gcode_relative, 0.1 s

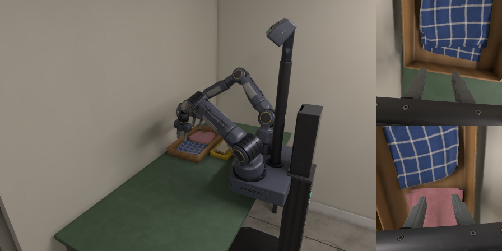R 601 -283 146, 17 5 -98, 99 1 17, 42. L 599 -73 146, 17 -4 -98, -98 -1 -17, 42. Base. Camera -261 1239 922, 48 -78 -40, -86 -51 -4

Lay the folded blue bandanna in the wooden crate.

T1 G91 G1 X-14.9 Y-6.1 Z8.8 A-0.9 B2.4 C-0.4 S42.2
T2 G91 G1 X-15.1 Y4.9 Z8.8 A0.7 B2.5 C0.3 S41.9
